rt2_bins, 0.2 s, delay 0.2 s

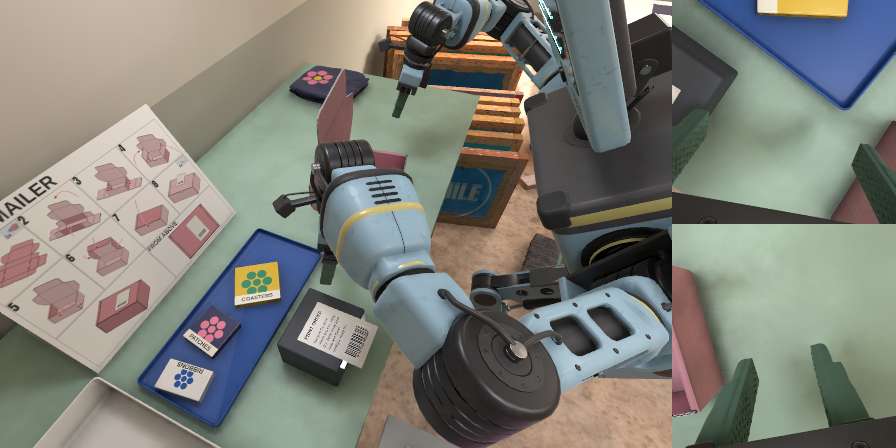R 499 -257 141, 21 1 -98, 1 -100 -1, 40. L 553 217 112, 14 2 -99, 25 -97 2, 107. Base. Camera 423 593 641, 19 -63 -75, -96 -27 -2

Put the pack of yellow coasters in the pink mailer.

0 128 128 128 128 128 128 161 161 135 118 126 137 140 7 128 128 128
